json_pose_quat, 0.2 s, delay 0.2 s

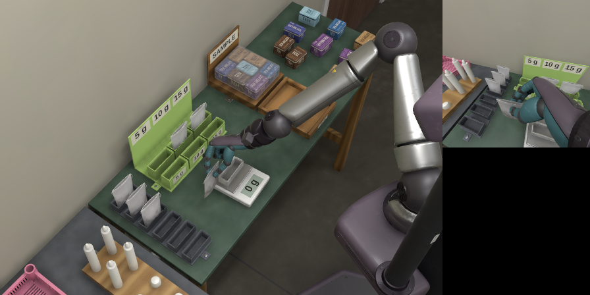R 459 343 175, -24 53 -81, 90 44 2, 3, tips 14 37 124, 24 54 125, 6 56 125, -10 41 57, -22 41 52. Base. Camera -320 757 1497, 51 -29 -81, -49 -87 0
{"arm": {"position": [0.459, 0.343, 0.175], "rotation": [0.255, -0.502, -0.809, -0.169], "gripper": 0.003, "thumb": [0.014, 0.037, 0.124], "index": [0.024, 0.054, 0.125], "middle": [0.006, 0.056, 0.125], "ring": [-0.010, 0.041, 0.057], "little": [-0.022, 0.041, 0.052]}, "base": [0.000, 0.000, 0.000]}

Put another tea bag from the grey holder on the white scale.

{"arm": {"position": [0.486, 0.300, 0.158], "rotation": [0.253, -0.495, -0.813, -0.172], "gripper": 0.000, "thumb": [0.015, 0.044, 0.122], "index": [0.023, 0.051, 0.125], "middle": [0.006, 0.053, 0.123], "ring": [-0.011, 0.042, 0.057], "little": [-0.021, 0.041, 0.052]}}
